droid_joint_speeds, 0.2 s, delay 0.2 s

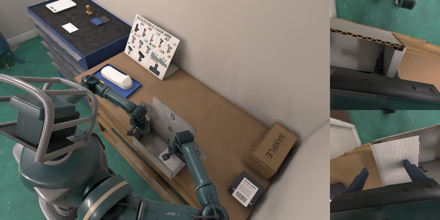R joints 90 55 -94 117 -92 86 -120, 404 -220 919, 0 0 -100, -2 100 0, 93. L joints 72 25 -90 104 -108 87 -100, 397 53 827, 0 0 -100, -1 100 0, 9. Torso joints 375. Base. Camera 43 -411 1845, 46 38 -80, 70 -71 5

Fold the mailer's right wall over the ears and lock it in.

[-0.01, -0.01, 0.00, -0.01, -0.01, -0.01, 0.00, 0.16, 0.00, 0.00, 0.00, 0.00, 0.00, 0.00, 0.00, 1.00, 0.000, 0.000, 0.000, 0.00]
